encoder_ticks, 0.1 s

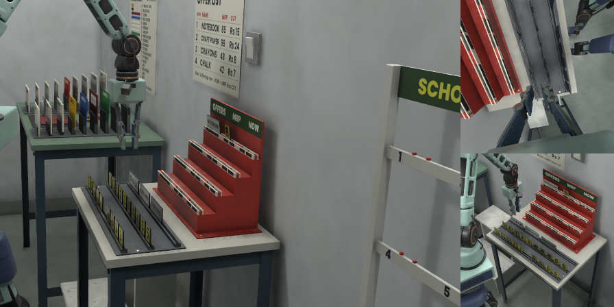R joints -50 32 -14 115 11 33 -79, 387 273 156, 4 0 -100, -96 -29 -4, 21. Torso joints 433. Base. Camera 509 -1495 572, 10 97 -24, 99 -9 5
1482,2410,1889,3351,2178,2426,1155,21,433,0,0,2048

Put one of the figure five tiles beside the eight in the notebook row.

1444,2426,1915,3393,2191,2384,1197,21,433,0,0,2048
